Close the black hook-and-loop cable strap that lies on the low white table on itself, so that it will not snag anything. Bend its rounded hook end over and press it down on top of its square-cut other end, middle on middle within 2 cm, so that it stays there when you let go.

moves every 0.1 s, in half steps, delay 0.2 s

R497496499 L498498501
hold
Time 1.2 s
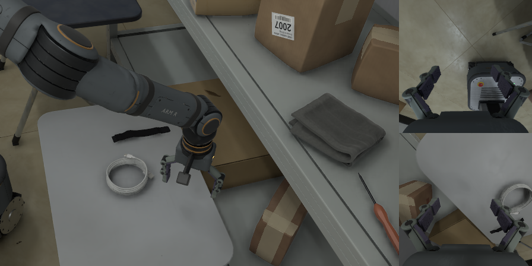C546 R518718414500600500406500533106e459613386 L323690535500600500594500467106e298659462

hold
R500498500 L499500498
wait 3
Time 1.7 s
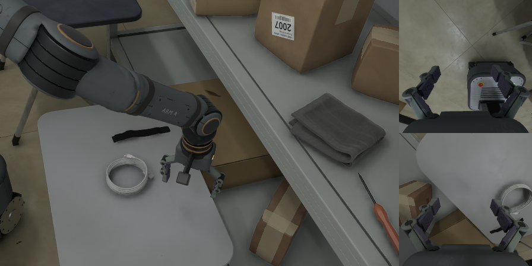C546 R518718414500600500406500533106e459613386 L323690535500600500594500467106e298659463

hold
hold
hold
hold
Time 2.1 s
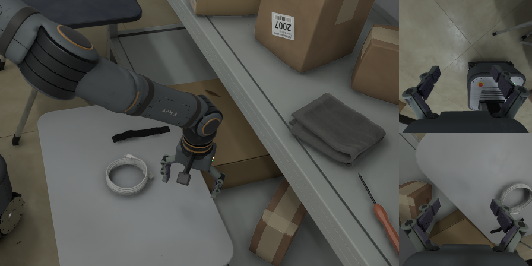C546 R518718414500600500406500533106e459613386 L323690535500600500594500467106e298659462

hold
hold
hold
R494496502500492500496
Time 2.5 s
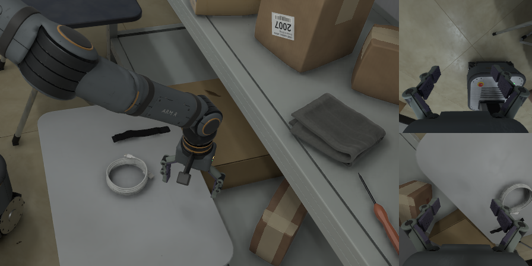C546 R518718414500600500406500533106e459613386 L323690535500600500594500467106e298659462

R489496506500480500485
R482496515500460500500
R475498525498440501475
R468500543496420499500
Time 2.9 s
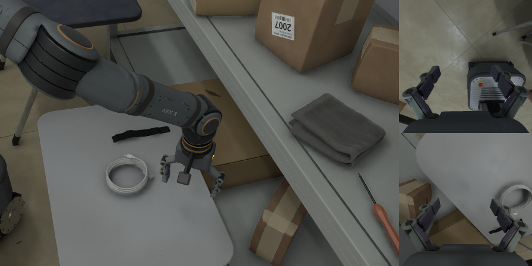C546 R518718415500600500404500529103e459613386 L323690535500600500594500467106e298659462

R465502558496404499486
R464502574493396498500
R467504585493392498484
R471504594492392494500
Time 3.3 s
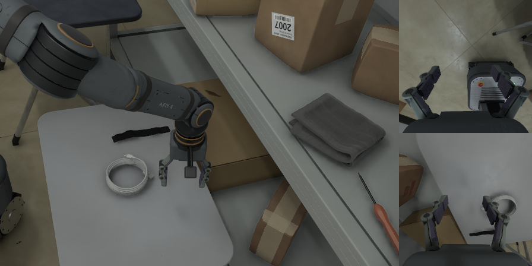C546 R514719420500600498400500491074e459612386 L323690535500600500594500467106e298659462

R474506604492392494488
R476508610493392492500
R480510615492394490491
R482512622494394487500
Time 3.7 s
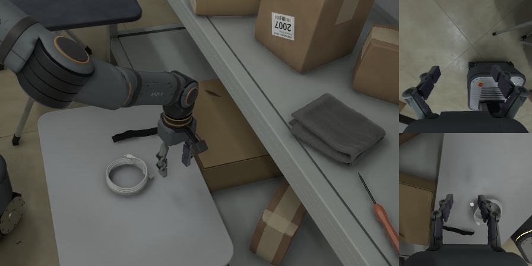C546 R509720434504600495422500437052e456620389 L323690535500600500594500467106e298659462

R485514630495394485495
R492522644498394482500
R498528655499398479500
R503530653502408480500
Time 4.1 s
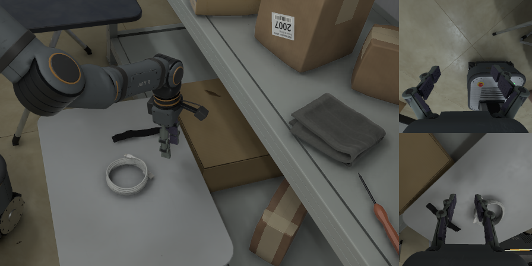C546 R506722453513599496470500405040e451633398 L323690535500600500594500467106e298659462

R505528640502422482497
R505522608504442486500
R502516575502460489500
R501508542502478493500
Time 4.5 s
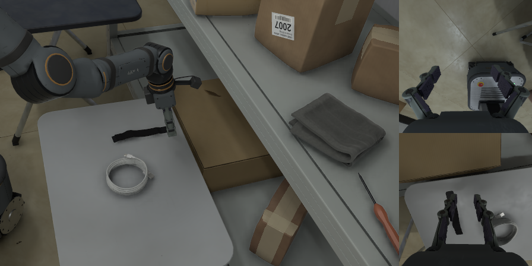C546 R506727476522597505521500402037e444643416 L323690535500600500594500467106e298659462

hold
hold
hold
hold
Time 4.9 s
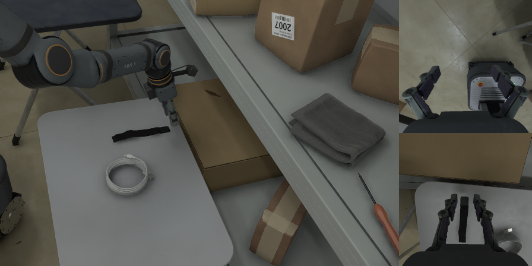C546 R507729486525596510538500408037e442644425 L323690535500600500594500467106e298659462

hold
hold
R499496498
R499494496
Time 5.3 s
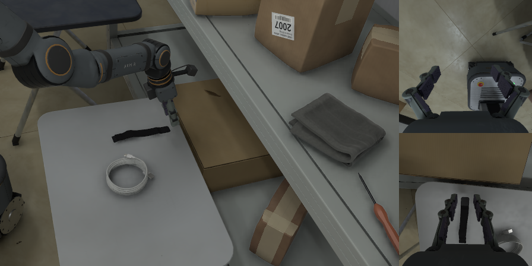C546 R507729486525596510539500408037e442644425 L323690535500600500594500467106e298659462

hold
hold
hold
hold
